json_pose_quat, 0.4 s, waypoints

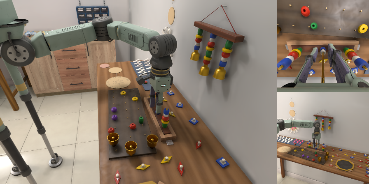R 750 -240 61, 0 0 -100, -1 100 0, 31. Base. Camera 564 -737 468, 18 82 -54, 98 -21 1
{"arm": {"position": [0.750, -0.240, 0.061], "rotation": [0.002, -0.005, 1.000, 0.000], "gripper": 0.031}, "base": [0.000, 0.000, 0.000]}

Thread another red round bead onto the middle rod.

{"arm": {"position": [0.592, -0.285, 0.069], "rotation": [0.002, -0.004, 1.000, 0.000]}}
